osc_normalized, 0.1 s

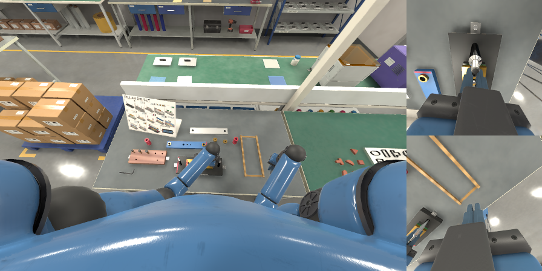R 317 -382 178, 1 0 -100, -57 -82 0, 5. L 379 -48 74, -1 0 -100, -98 19 1, 11. Base. Head 0 60. Camera 97 0 928, 50 0 -87, 0 -100 0

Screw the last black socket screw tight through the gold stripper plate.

[0.000, 0.000, 0.000, 0.000, 0.000, 0.000, 0.84, 0.002, 0.000, 0.000, 0.000, 0.001, -0.087, 1.00, 0.000, 0.000, 0.000, 0.000, 0.000]
